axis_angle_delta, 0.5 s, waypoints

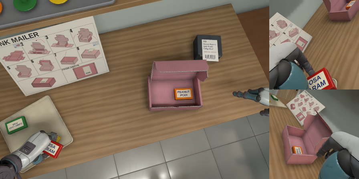R 657 -278 196, 15 12 -98, 75 63 19, 79, tips 21 -10 153, 21 126 154, 8 55 93. L 730 523 152, 1 1 -100, -75 67 0, 31, tips 22 -22 153, 22 -91 155, 9 -55 80. Camera 619 225 1007, 26 -10 -96, -29 -96 2

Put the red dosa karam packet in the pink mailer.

right position: 0.0 0.0 0.0; rotation: 0.24 -0.89 -0.39 0.1; gripper: 8.0; thumb: 0.0 0.0 0.0; index: 0.0 0.0 0.0; middle: 0.0 0.0 0.0
left position: -1.0 -20.0 0.7; rotation: -0.06 -0.01 1.00 15.7; gripper: 1.6; thumb: 0.1 -1.1 -0.2; index: 0.1 1.0 -0.2; middle: 0.0 0.0 0.0
